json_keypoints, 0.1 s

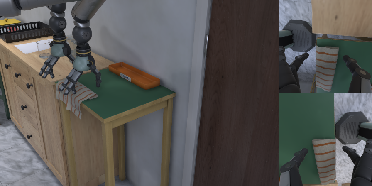R 433 -92 55, -1 1 -100, -100 -2 1, 96, tips 0 -59 145, 23 102 129, 0 55 147, -23 102 130. L 427 124 55, -1 -2 -100, 100 2 -1, 96, tips 0 59 145, 23 -102 129, 0 -55 147, -23 -102 129. Base. Camera -82 -1157 589, 54 72 -44, 80 -60 0
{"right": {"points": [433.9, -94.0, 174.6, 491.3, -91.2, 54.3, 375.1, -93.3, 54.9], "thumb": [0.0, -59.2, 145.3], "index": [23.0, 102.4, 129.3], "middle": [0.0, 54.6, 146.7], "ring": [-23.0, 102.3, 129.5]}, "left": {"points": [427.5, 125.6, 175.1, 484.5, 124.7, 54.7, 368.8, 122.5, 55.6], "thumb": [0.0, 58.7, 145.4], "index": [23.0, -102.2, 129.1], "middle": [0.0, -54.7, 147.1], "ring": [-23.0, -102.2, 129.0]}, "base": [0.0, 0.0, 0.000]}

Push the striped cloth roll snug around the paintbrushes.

{"right": {"points": [434.4, -95.0, 172.8, 483.3, -91.3, 52.4, 383.2, -93.2, 53.4], "thumb": [0.0, -52.2, 145.3], "index": [23.0, 102.3, 129.5], "middle": [0.0, 43.7, 146.7], "ring": [-23.0, 102.7, 129.3]}, "left": {"points": [427.3, 125.9, 174.3, 477.0, 124.3, 53.9, 375.7, 122.4, 54.8], "thumb": [0.0, 52.7, 145.4], "index": [23.0, -102.1, 129.0], "middle": [0.0, -44.7, 147.1], "ring": [-23.0, -102.2, 129.6]}, "base": [0.0, 0.1, 0.000]}
